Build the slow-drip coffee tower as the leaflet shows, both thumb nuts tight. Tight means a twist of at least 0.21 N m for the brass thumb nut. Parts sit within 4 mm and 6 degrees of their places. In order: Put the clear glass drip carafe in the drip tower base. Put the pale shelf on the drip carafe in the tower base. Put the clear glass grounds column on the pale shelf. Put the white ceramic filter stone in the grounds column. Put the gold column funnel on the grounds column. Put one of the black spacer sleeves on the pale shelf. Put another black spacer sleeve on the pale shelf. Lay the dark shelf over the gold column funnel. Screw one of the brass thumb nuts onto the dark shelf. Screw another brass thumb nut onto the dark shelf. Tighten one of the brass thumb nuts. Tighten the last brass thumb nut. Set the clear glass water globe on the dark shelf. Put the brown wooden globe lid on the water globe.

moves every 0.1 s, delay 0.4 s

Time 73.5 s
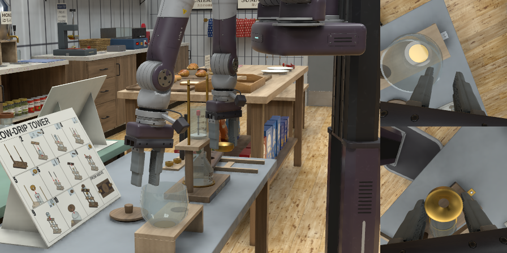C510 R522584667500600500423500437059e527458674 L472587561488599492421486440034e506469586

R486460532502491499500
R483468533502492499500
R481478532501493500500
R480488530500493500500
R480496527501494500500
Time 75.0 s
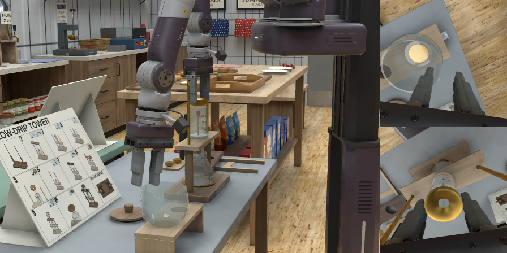C510 R505562698500600500447500415059e514435702 L472587561488599492421486440034e506469586

R501505501
R501505501
R501505501
R501505501
hold
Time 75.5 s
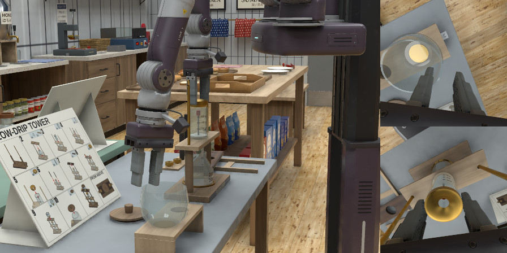C510 R505563698500600500447501415059e514437702 L472587561488599492421486440034e506469586

hold
hold
hold
R502500501
R502500502
hold
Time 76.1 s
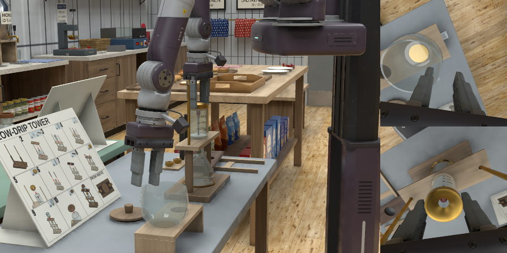C510 R505565698500600500447501415059e514439702 L472587561488599492421486440034e506469586

hold
hold
R501500501500500500517
hold
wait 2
R501496501
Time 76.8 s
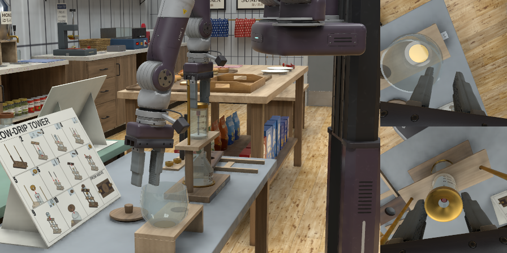C510 R506565698500600501447501415059e514439702 L472587561488599492421486440034e506469586

R501489502
R500484503500501500500
R498484504500502500500
R495484506500503500500
R490483509500505500500
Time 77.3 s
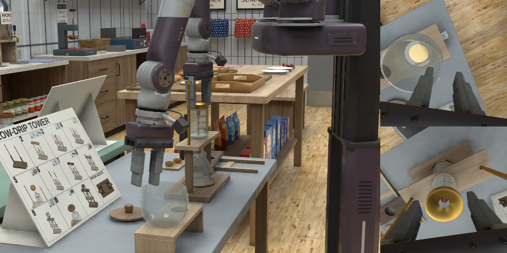C510 R506564698500600501447501415076e514437702 L472587561488599492421486440034e506469586

R486485513500506500500
R483489519500507500500
R482492523500508500500
R481496532500509500500
R480500542499511500500
